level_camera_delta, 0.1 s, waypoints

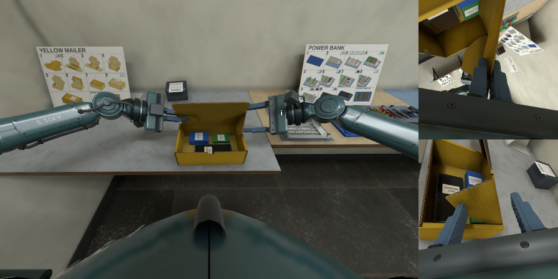R 124 288 374, -86 40 32, 1 -62 78, 63. L -83 285 380, 87 39 31, 1 -62 78, 6. Base. Head 0 46. Camera 437, 0 72 70, 100 0 0

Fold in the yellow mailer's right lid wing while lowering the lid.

R500504488513500500500 L500508492513501500494 B500500500 E498499
